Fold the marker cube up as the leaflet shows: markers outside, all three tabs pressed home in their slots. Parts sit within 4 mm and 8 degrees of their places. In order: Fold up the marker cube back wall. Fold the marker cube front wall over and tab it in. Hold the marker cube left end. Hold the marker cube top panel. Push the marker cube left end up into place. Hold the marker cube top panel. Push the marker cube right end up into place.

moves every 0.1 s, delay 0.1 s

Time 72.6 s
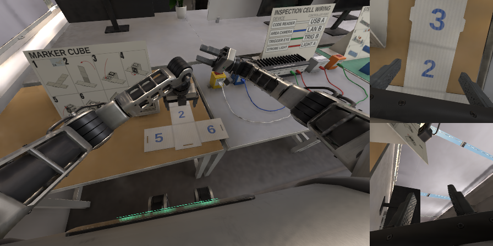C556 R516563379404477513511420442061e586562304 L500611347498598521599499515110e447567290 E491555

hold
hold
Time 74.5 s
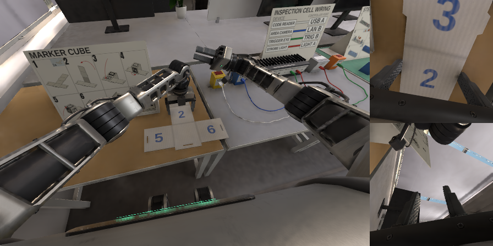C556 R515563380403479512510420441044e585561304 L500620349500600499598500517105e455563292 E491555

L500485499509500502500
R499500500 L500479498513500502500
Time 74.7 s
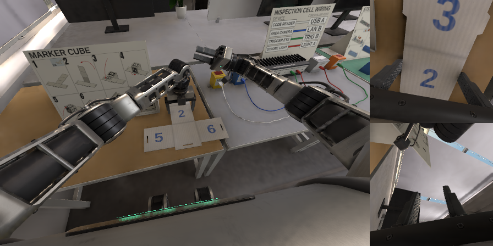C556 R515563380403479512510420441044e585561304 L500617349500600505598500517105e452564292 E491555

L500474496516500503500
L501471493517500503500e478499499
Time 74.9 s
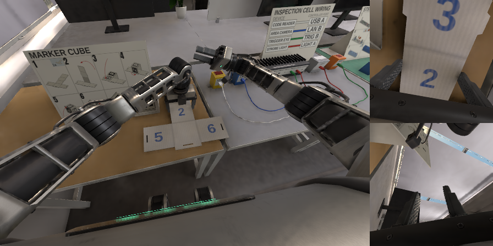C556 R515563380403479512510420441044e585561304 L500613349498599513598499517105e449565291 E491555

R499500500 L502470491518500503500e478490504
R498500499 L502470490518500504500e479482507
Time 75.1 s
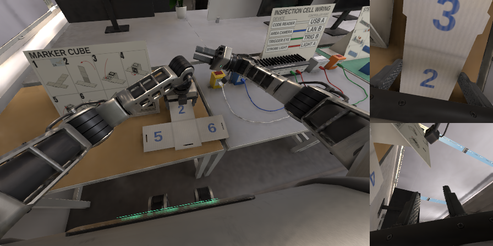C556 R515563380403479512510420441044e585561304 L500607347496596526598499517105e444565291 E491555

R497500499 L502472488518500504500e483479508
R497500500 L502475487517500503500e488479507
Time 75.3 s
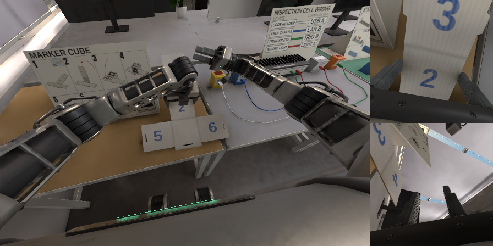C556 R514563379403479512510420441044e585561304 L500600345493591540598499517105e439561292 E491555

R496500500 L502480487514500502500e493482506
R497500499 L501488492507500501500e497488504
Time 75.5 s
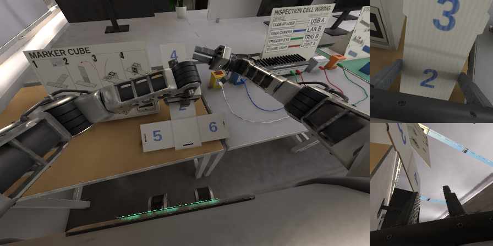C556 R513563379403479512510420441044e585561304 L501594342491585552598499517105e436557294 E491555

L501496498502500501500e500497501
hold
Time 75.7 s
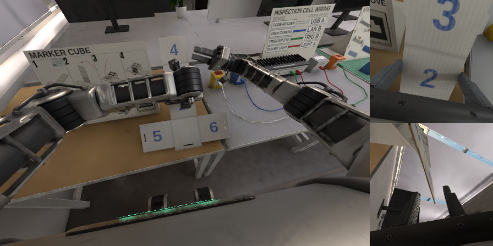C556 R513563379403479512510420441044e585562304 L501591340491581558598499517105e435554295 E491555

hold
R490500499500499500496
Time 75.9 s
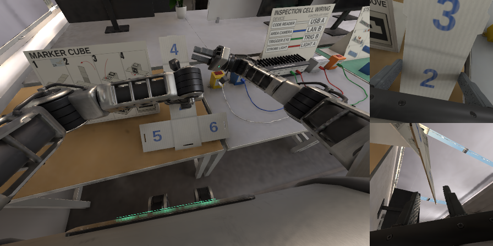C556 R513563379403479512510420441044e585562304 L501591340490581558598500517105e436554295 E491555

R479500497500499500488 L500500500
R473500495
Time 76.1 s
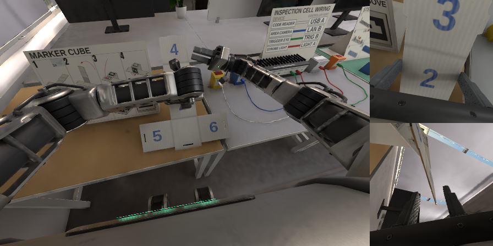C556 R509563379403479511510420441032e583562305 L501591340490581558598500517105e436554295 E491555

R473500495500500500490
R476500496
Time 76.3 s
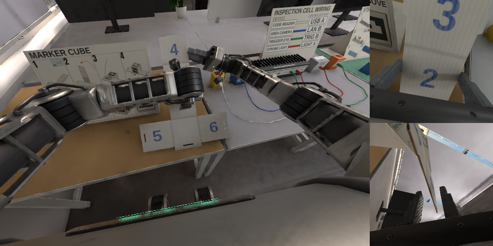C556 R503563378403479511511420441022e581563305 L501591340490581558598499517105e436554295 E491555

R482500497
R491500498
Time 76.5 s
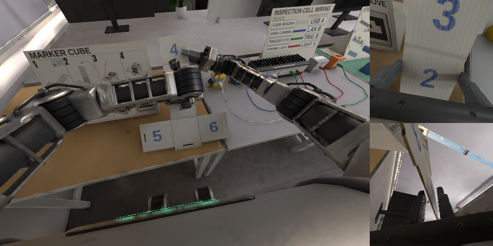C556 R498563377403479511511420441022e580563305 L501591340490581558598499517105e436554295 E491555

R498500499
hold
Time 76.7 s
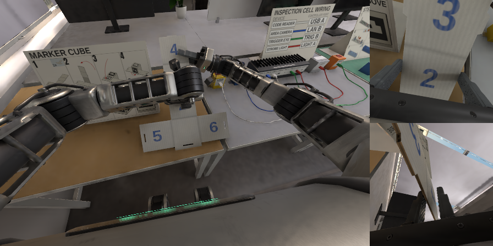C556 R497563377403479511511420441022e579563305 L501591340490581558598499517105e436554295 E491555

R500500500500500500478
hold
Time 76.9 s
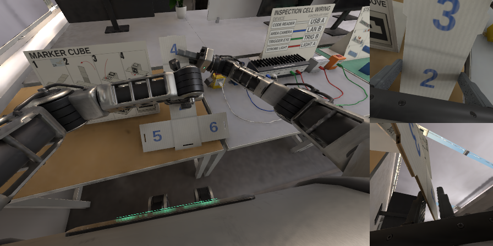C556 R497563377403479511511420441022e580563305 L501591340490581558598499517105e436554295 E491555

R500500500
hold
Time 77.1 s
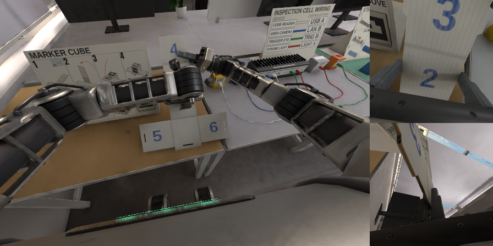C556 R497563377403479511511420441002e579563305 L501591340490581558598500517105e436554295 E491555

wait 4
R501497497507500502500 L500503502501500500500
R502494494516500504500 L499505504e499494502
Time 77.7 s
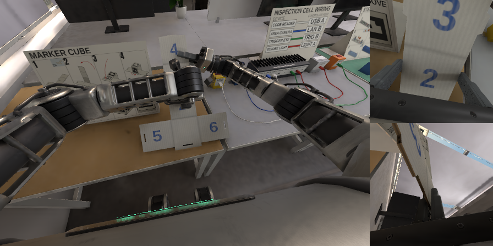C556 R497563376403478511511421440002e579564305 L501591340490581558598500517105e436554295 E491555

R502492488526500505500 L499509505502500500500e498491503
R503490482534500507500 L498511506504500500500e498496501
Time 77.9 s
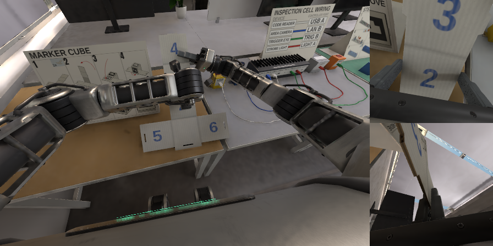C556 R498561375404474508513432428002e578565305 L501593341490580559599500517105e435552296 E491555

R504493476539500508500 L498513506504500500500e499505498
R505496472542500508500 L499515506504500500500e501507498
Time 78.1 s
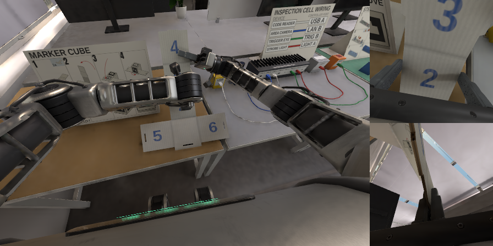C556 R498560371405470502515448416002e578566304 L501595342490579561599500517105e435552296 E491555

R506502468543499508500 L499516505505500500500e501501500
R506506466543499508500 L500516504504500500500e502497501
